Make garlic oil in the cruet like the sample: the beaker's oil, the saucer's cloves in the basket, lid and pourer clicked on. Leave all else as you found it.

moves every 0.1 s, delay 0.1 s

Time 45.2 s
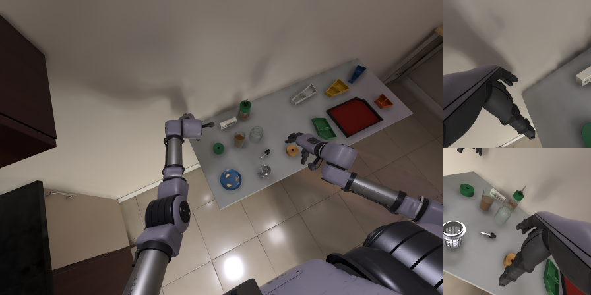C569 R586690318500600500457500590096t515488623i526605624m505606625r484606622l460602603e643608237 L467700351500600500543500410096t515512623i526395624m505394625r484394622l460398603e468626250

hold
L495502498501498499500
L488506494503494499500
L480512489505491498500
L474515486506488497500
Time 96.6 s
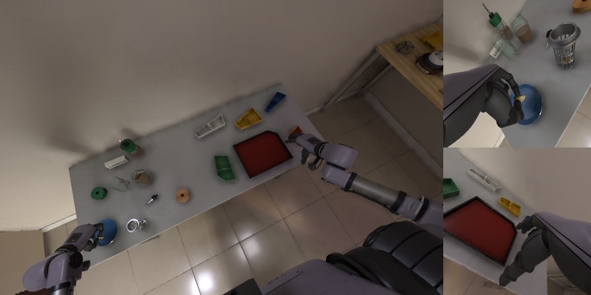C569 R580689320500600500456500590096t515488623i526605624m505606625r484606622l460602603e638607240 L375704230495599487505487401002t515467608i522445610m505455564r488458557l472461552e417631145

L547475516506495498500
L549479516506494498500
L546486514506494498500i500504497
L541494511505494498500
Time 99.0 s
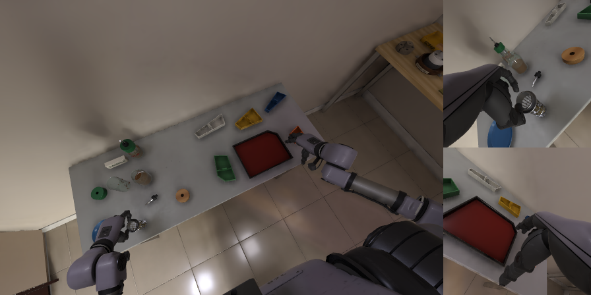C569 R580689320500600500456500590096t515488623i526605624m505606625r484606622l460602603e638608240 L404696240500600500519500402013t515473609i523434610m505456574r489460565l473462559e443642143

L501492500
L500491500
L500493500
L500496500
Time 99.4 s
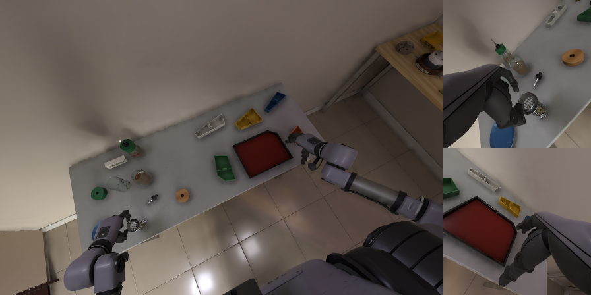C569 R580689320500600500456500590096t515488623i526605624m505606625r484606622l460602603e638608240 L404693240500600500519500402013t515473609i523434610m505457574r489460566l473462560e441641142

hold
hold
hold
Lt500502504i500496506m500500505
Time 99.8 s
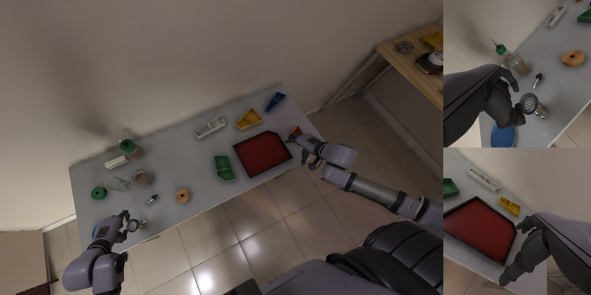C569 R580689320500600500456500590096t515488623i526605624m505606625r484606622l460602603e638608240 L405693240500600500519500402013t515473609i523434610m505457574r489460566l473462560e441641142

Lt500512512i501484514m500498521
Lt500527515i502470515m500477542
Lt500534510i503469509m500445545
Lt500526504i502477501m500446530
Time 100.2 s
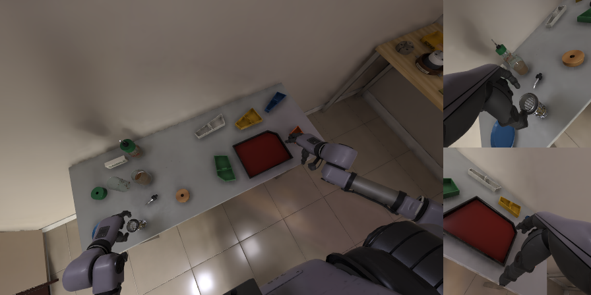C569 R580689320500600500456500590096t515488623i526605624m505606625r484606622l460602603e638608240 L405693240500600500519500402061t515497624i525405626m505437616r489460566l473462560e441641142

Lm500462511
Lt500505499m500481500
hold
hold
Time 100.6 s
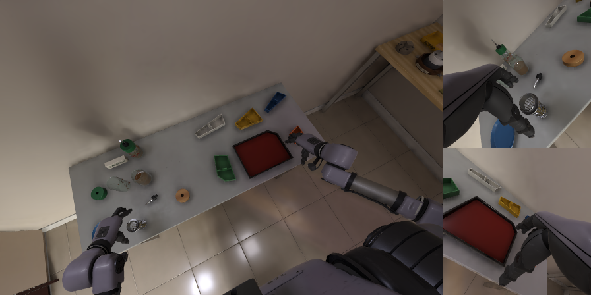C569 R580689320500600500456500590096t515488623i526605624m505606625r484606622l460602603e638608240 L405693240500600500519500402096t515511623i526397625m505395626r489460566l473462560e441641142

hold
hold
hold
hold
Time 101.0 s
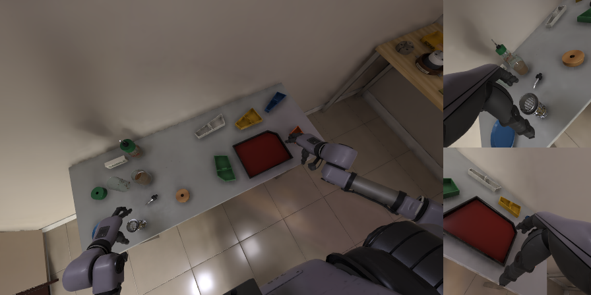C569 R580689320500600500456500590096t515488623i526605624m505606625r484606622l460602603e638608240 L405693240500600500519500402096t515512623i526397625m505394625r489460566l473462560e441641142

hold
hold
hold
hold
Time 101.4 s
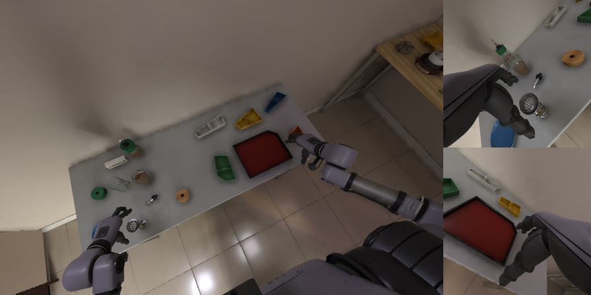C569 R580689320500600500456500590096t515488623i526605624m505606625r484606622l460602603e638608240 L405693240500600500519500402096t515512623i526397625m505394625r489460566l473462560e441641142

hold
L500499500500499500500t501498501i500499500
L501496500500496500500t500492501i500503500m500504500
L501493500500492500500t500488501i499507500m500507500
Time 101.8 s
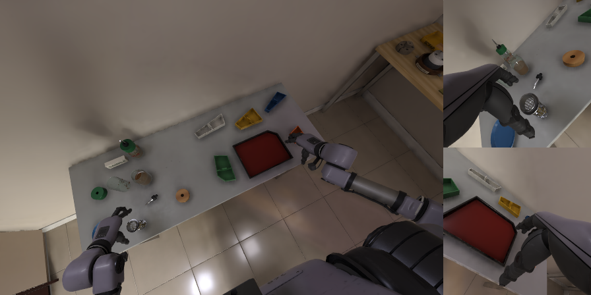C569 R580689320500600500456500590096t515488623i526605624m505606625r484606622l460602603e638608240 L405692240500600500522500402096t515509624i526397625m505394625r489460566l473462560e441641142

L501491500500487500500t500487501i499510500m500510500
L502489500499484500500t500488500i499510500m500511500
L502489500499482499500t500495500i499510500m500511500
L502490500499482499500t500495500i499505500m500511500
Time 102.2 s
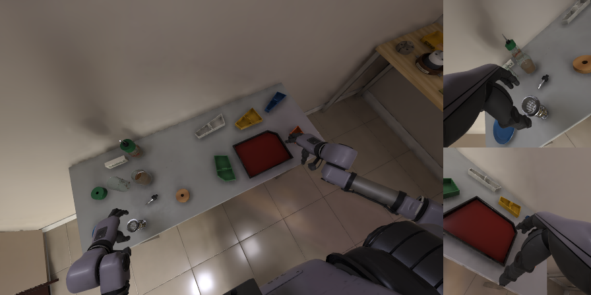C569 R580689320500600500456500590096t515488623i526605624m505606625r484606622l460602603e638608240 L405688240501600500543499410071t515495624i524410625m505407625r489460566l473462560e449644144

L501491500500482500500t500497500i500505500m500505500
L502493500500483500500t500498500i500501500m500499500
L501495500499483500500t500494500i500503500m500501500r500500499l500500499
L501496500499483500500t500499500i500501500r500500501l500501500
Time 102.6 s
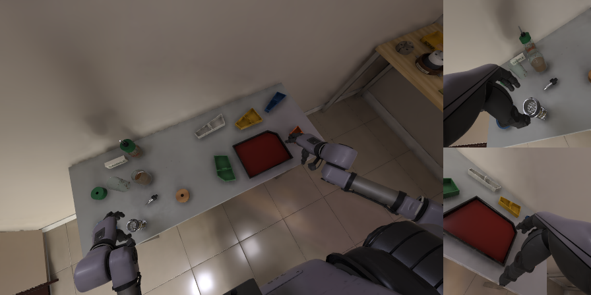C569 R580689320500600500456500590096t515488623i526605624m505606625r484606622l460602603e638608240 L406685239502600500564499423064t515492624i524414625m505411625r489460566l473462559e460648151

L501498500499482501500t500498500i500502500r500501500l500500499
L501500500499482501500t500502500i500501500m500502500r500500501l500500501
L500500500500483501500i500501500
L500500500500483501500i500499500
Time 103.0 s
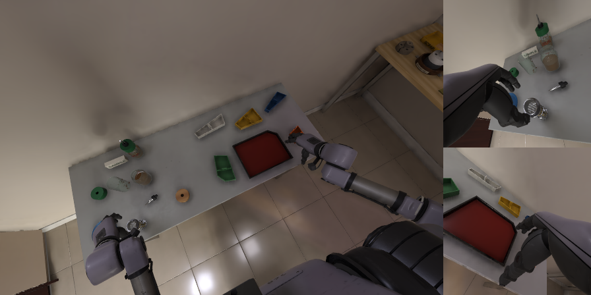C569 R580689320500600500456500590096t515488623i526605624m505606625r484606622l460602603e638608240 L406684240501600500582499443061t515491625i524415625m505414625r489460566l473463560e471651160

L500501500500483501500
L500501501500484501500
L500501500500487500500
L500501499500490500500
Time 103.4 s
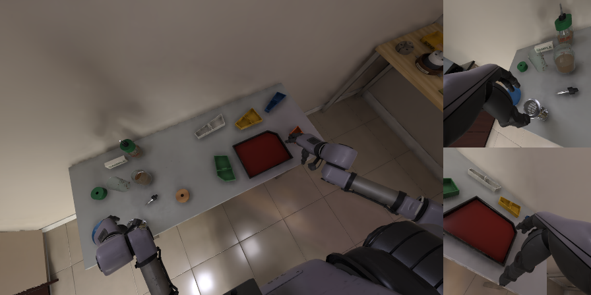C569 R580689320500600500456500590096t515488623i526605624m505606625r484606622l460602603e638608240 L406684240500600500593500464062t515492625i524414625m505415625r489460567l473463560e477652167

hold
hold
hold
L500508500
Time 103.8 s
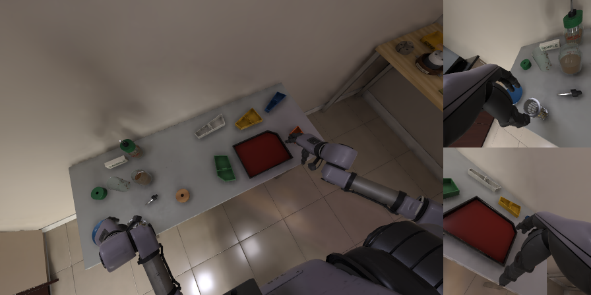C569 R580689320500600500456500590096t515488623i526605624m505606625r484606622l460602603e638608240 L406684239500600500595500467062t515492625i524414625m505415625r489460567l473463560e478652168

L500518500
L501524500
L500526500t500499500i500502500m500502500
L500522500t500496500i500505500m500505500
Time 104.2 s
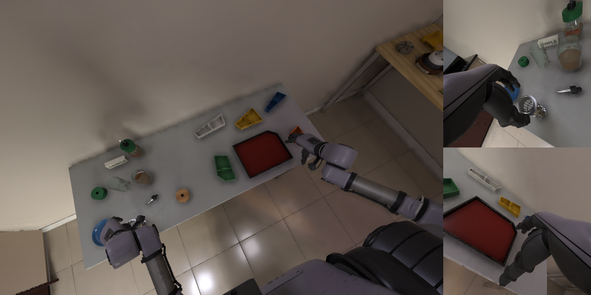C569 R580689320500600500456500590096t515488623i526605624m505606625r484606622l460602603e638608240 L406694240500600500595500467062t515491625i524415625m505415625r489460567l473463560e478651166

L500517500i500502500m500502500r500500499l500500499
L500509500t500499500i500501500
L500503500t500498500i500501500m500501500
Lt500496500i500503500m500503500
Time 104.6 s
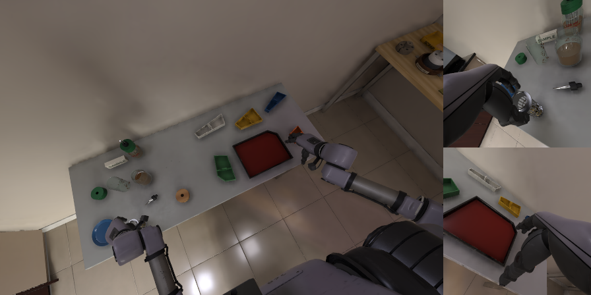C569 R580689320500600500456500590096t515488623i526605624m505606625r484606622l460602603e638608240 L406698240500600500594500467056t515489625i524417625m505417625r489460566l473463559e477651166

Lt500499500i500501500m500501500
Lt500497500i500504500m500504500
Lt500496500i500505500m500505500
hold
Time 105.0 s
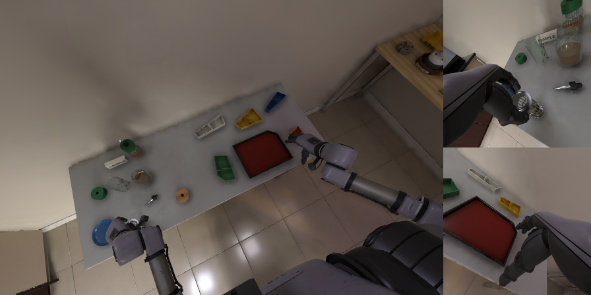C569 R580689320500600500456500590096t515488623i526605624m505606625r484606622l460602603e638608240 L406698240500600500594500467048t515485625i523422625m505422625r489460566l473463559e478651165

Lt500496500i500505500m500505500
Lt500496500i500505500m500505500
Lt500496500i500505500m500505500
Lt500501500i500505500m500505500
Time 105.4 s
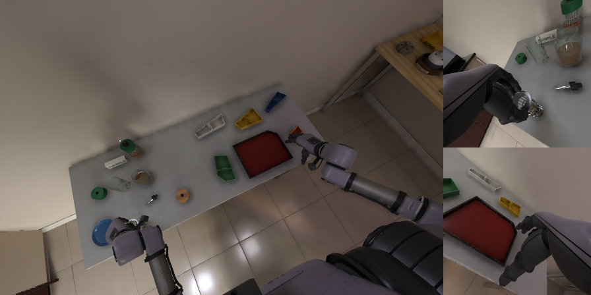C569 R580689320500600500456500590096t515488623i526605624m505606625r484606622l460602603e638608240 L406698240500600500594500467039t515482625i523427625m505427625r489460566l473463559e478651166

Li500505500m500505500
Li499505500m500501500
Li499505500
Li499506500
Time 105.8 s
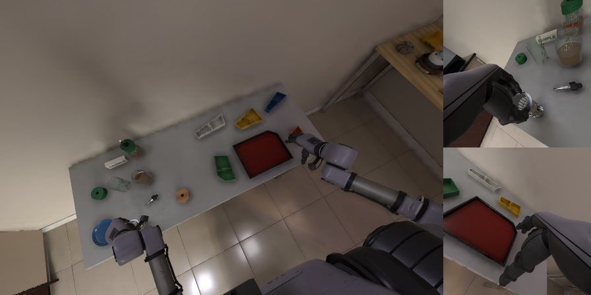C569 R580689320500600500456500590096t515488623i526605624m505606625r484606622l460602603e638608240 L406698240500600500594500467039t515484625i522431626m505429626r489460566l473463559e478651166

Lt500497499i500502499m500502499
Lt501490499i500503499m500505499
Lt501484498i500505498m500507498r500500497l500500498
Lt501483497i499508498m500507498
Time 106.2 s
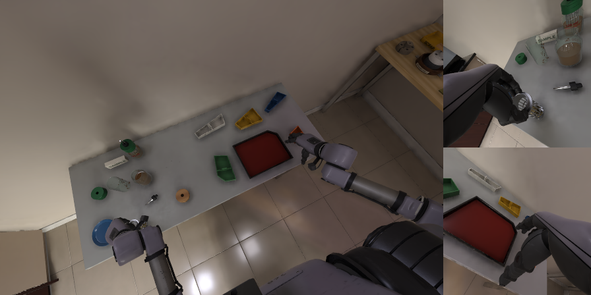C569 R580689320500600500456500590096t515488623i526605624m505606625r484606622l460602603e638608240 L406698240500600500594500467037t515483624i522432625m505430625r489460565l473463559e478651165

Lm500508497r500500497l500500497
Li499509498m500509497r500500497
Ll500500498
Lr500500497l500500498
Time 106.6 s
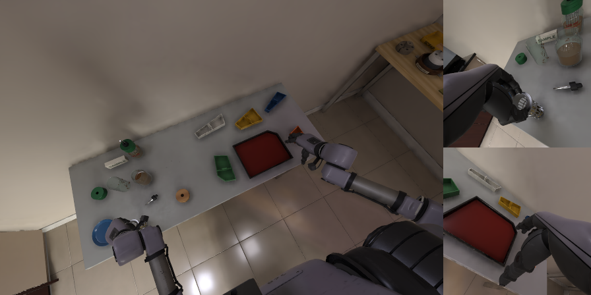C569 R580689320500600500456500590096t515488623i526605624m505606625r484606622l460602603e638608240 L406698240500600500594500467036t515482624i522432625m505430625r489460561l473463556e478651165

hold
L500499500r500499497l500499498
L500491500
L500481501500501500500r500499498l500499498
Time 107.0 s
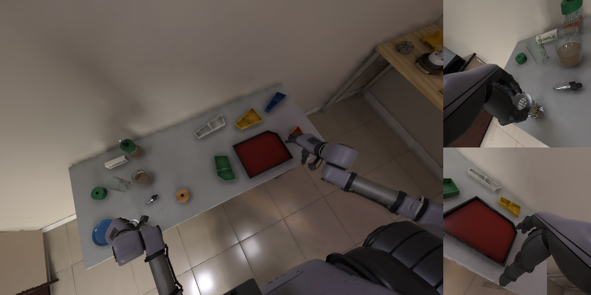C569 R580689320500600500456500590096t515488623i526605624m505606625r484606622l460602603e638608240 L406697239500600500594500467036t515482624i522433626m505430626r488459558l473462553e478651166

L499472506500505500500
L498467512500510499500r500499498l500499498
L496463523500514499500
L495464533500516499500
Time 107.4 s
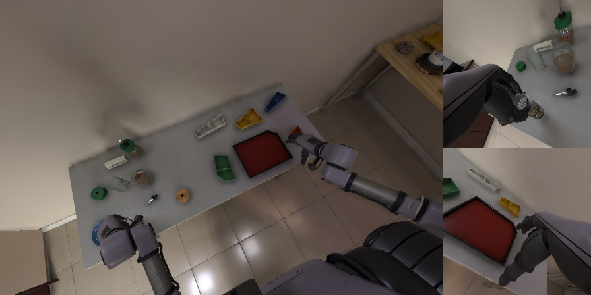C569 R580689320500600500456500590096t515488623i526605624m505606625r484606622l460602603e638608240 L405683245501600500589499455036t514482624i522433626m505430625r488458556l472461551e475653171

L495466541500517499500
L495469543500517499500
L495474545500516500500
L495477548500516500500
